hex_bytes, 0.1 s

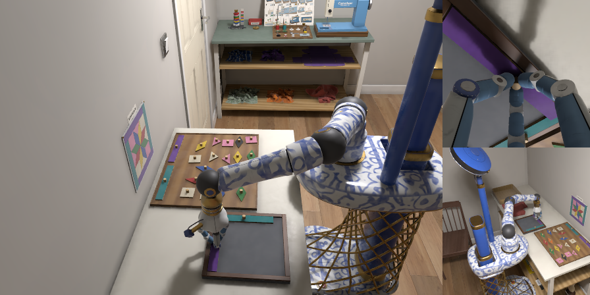R -59 880 718, 0 100 5, -19 -5 98, 7, tips 0 -11 146, 10 6 146, -10 6 146. Base. Camera 1717, -3 59 81, 100 5 0

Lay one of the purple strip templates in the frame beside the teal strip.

80580081383181A801FFF800800800800800800800800800800800800
